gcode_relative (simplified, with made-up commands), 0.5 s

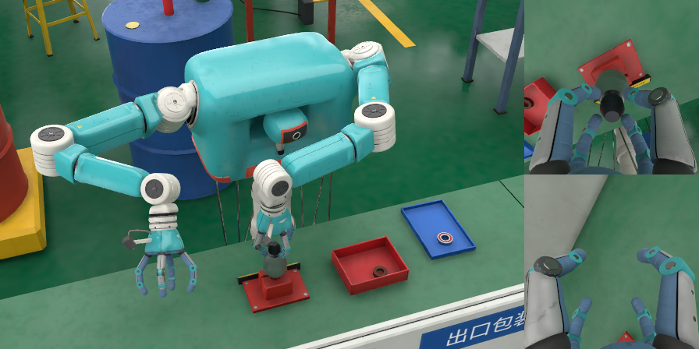R 492 -405 232, 64 -17 -75, -70 26 -66, 84, tips 0 -49 123, 49 0 123, 0 48 123, -48 0 123. L 399 -129 166, 0 0 -100, 27 -96 0, 41, tips 0 27 123, 27 0 123, 0 -27 123, -27 0 123. Base. Camera 1435 -474 1304, -73 23 -64, 32 95 -4

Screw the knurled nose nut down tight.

T2 G91 G1 X0.0 Y0.0 Z0.0 A0.0 B0.1 C59.1 S41.6
